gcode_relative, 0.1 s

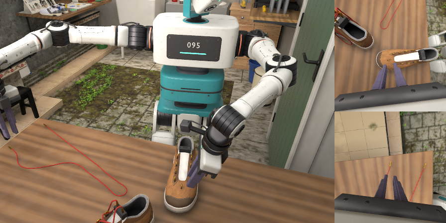R 430 -642 95, -1 -1 -100, -91 41 0, 20. L 567 36 105, -16 -27 -95, -99 -1 17, 24. Base. Camera 1118 31 695, -83 -11 -54, -14 99 1

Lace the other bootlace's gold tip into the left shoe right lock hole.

T1 G91 G1 X-2.2 Y-4.1 Z-11.6 A0.2 B-0.2 C-1.2 S19.9
